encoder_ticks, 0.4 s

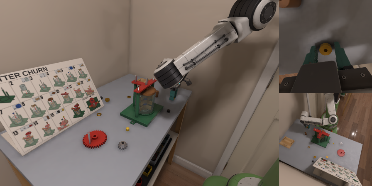R joints -51 53 115 115 -47 -88 -75, 591 -123 19, 0 0 -100, 2 -100 0, 43. Torso joints 579. Base. Camera 359 724 472, 45 -76 -46, -84 -53 6
1470,2652,3357,3361,1518,1052,1194,43,579,0,0,2048

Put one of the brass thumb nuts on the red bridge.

1469,2652,3356,3361,1517,1052,1194,0,579,0,0,2048
